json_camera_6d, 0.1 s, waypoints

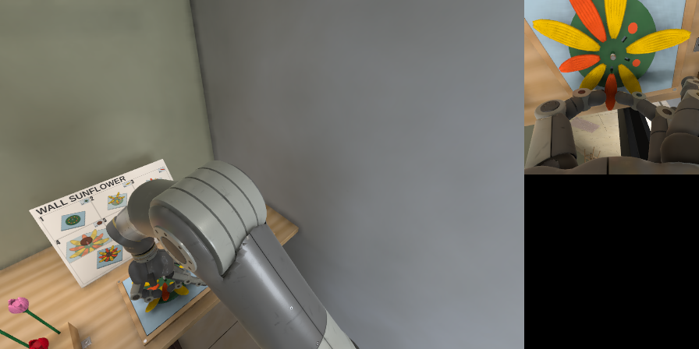R -298 364 675, 7 86 51, 90 -28 35, 13, tips 0 -21 158, 30 117 163, 0 16 160, -30 117 163. Base. Camera 751, 0 -80 -60
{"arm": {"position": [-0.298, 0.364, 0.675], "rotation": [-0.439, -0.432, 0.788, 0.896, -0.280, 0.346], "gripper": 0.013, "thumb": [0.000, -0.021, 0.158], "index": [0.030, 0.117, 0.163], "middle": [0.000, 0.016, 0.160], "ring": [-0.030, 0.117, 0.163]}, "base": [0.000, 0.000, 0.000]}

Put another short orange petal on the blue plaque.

{"arm": {"position": [-0.298, 0.369, 0.680], "rotation": [-0.442, -0.433, 0.785, 0.894, -0.280, 0.349], "gripper": 0.000, "thumb": [0.000, -0.020, 0.157], "index": [0.030, 0.114, 0.165], "middle": [0.000, 0.013, 0.159], "ring": [-0.030, 0.119, 0.162]}, "base": [0.000, 0.000, 0.000]}
